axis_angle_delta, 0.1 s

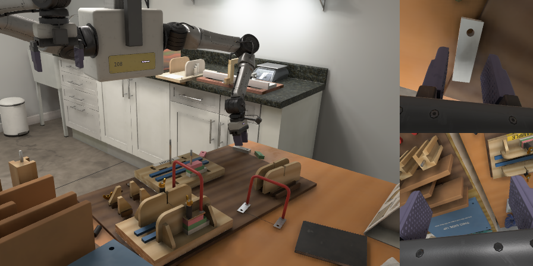R 465 -399 519, 0 0 -100, 0 100 0, 94. L 308 433 58, 25 9 -97, 33 -94 0, 41. Base. Camera 1436 -668 698, -74 56 -36, 60 80 3

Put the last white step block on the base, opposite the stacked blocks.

right position: 0.0 0.0 0.0
left position: -0.1 0.0 -1.4; rotation: -0.15 0.26 0.96 0.1
base: 0.0 0.0 0.0
